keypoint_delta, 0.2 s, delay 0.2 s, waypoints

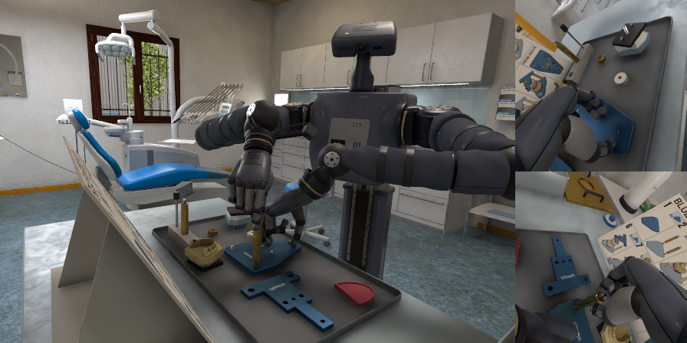R 8 215 580, 0 100 0, -20 0 -98, 5, tips 15 33 124, 16 61 126, 7 45 69, -10 41 62, -21 41 57. L 65 298 678, 0 100 0, 99 0 -17, 39, tips 15 -20 124, 24 -75 125, 6 -75 125, -10 -40 66, -22 -39 59. Camera 330, 1 20 98, 100 -3 0

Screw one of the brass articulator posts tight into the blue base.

R499501499501500505499500496t492498499i508502499m500500499r500500500l500500500 L501511498497499503506499501t500499501i500500500m500500500r500500500l500500500
